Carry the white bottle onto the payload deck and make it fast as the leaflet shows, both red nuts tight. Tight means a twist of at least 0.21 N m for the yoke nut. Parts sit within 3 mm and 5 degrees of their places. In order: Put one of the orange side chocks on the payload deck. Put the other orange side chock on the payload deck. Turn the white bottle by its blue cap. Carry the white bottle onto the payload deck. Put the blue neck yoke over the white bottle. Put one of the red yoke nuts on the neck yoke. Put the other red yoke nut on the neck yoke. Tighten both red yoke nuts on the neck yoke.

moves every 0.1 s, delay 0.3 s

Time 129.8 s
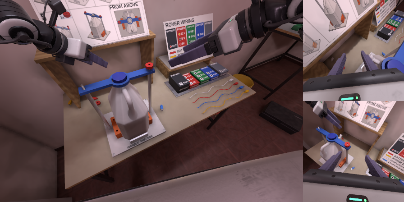C552 R525553341438565544558500582094e626545281 L444572358516576563597500476060e383517259 E489552

L472541503499490500500e498513500
L475543501500492500500
L478544500501493501500
L482545500501494501500
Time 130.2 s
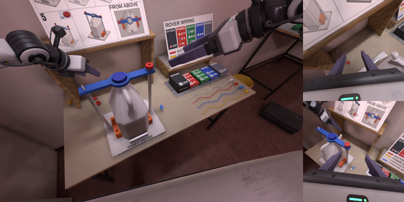C552 R525553341438565544558500582094e626545281 L429589360504579562600500495060e382523260 E489552

L485546499502495500500
L488547498502496500500e502524502
L490546497503497500500e503523502
L494541497503498500500
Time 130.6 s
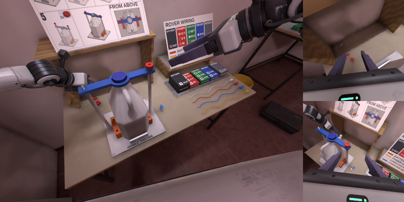C552 R525552341438565544558500582094e626544281 L419608361496578562600500506060e382532260 E489552

L496536497503499500500
L497525498
L498516498
L500506499
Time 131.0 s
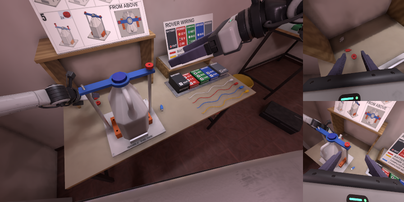C552 R525553341438565544558500582094e626545281 L415629360493576565599500510060e383543260 E489552

hold
L500500500
hold
hold
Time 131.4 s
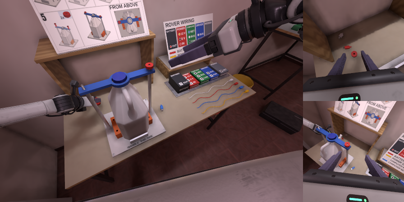C552 R525553341438565544558500582094e626545281 L414636359493575566599500511060e383548260 E489552

L500503502501499501500
L500508505
L499514509
L499519511
L499520511e512510510
